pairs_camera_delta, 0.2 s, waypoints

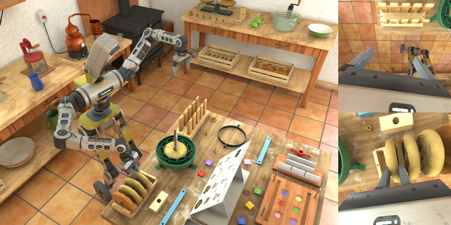R -181 339 1474, 32 81 49, -51 58 -64, 23. L 83 -278 1757, 3 75 66, -68 50 -53, 110. Base. Camera 1358, -3 -75 -67

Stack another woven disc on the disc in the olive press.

R: position x=-1 y=-25 z=-23 grip=-23 | L: position x=+0 y=+0 z=+0
